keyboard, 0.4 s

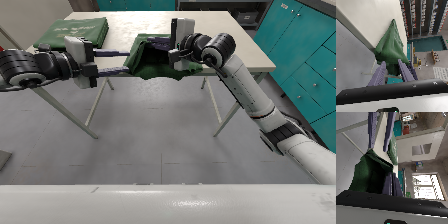R -58 216 463, -69 23 69, 4 -93 36, 3. L -157 259 407, 60 38 70, 24 -93 28, 45. Base. Head 0 55. Camera 1124, 0 82 57, 100 0 0

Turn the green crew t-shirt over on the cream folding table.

R> a3 r21 w3 x3
